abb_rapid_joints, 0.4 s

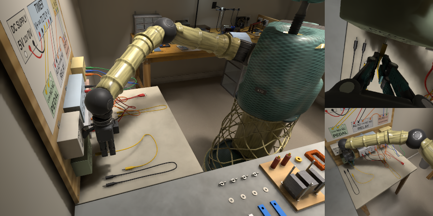R joints 111 23 50 60 -57 -75 52, 977 -234 94, 2 -1 -100, -45 -89 0, 10. Torso joints 573. Base. Camera 1171 255 676, -56 -57 -61, -73 69 3
MoveAbsJ [111.4,23.1,49.8,59.6,-57.4,-74.6,52.1], vmax, fine, tool0;
g_MoveTo 10.3;
Set_torso [572.9];
Set_base [0.0,0.0,0.0];

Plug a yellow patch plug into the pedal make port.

MoveAbsJ [110.5,23.0,50.9,57.9,-58.2,-75.4,51.5], vmax, fine, tool0;
g_MoveTo 5.4;
Set_base [-0.1,0.0,0.0];
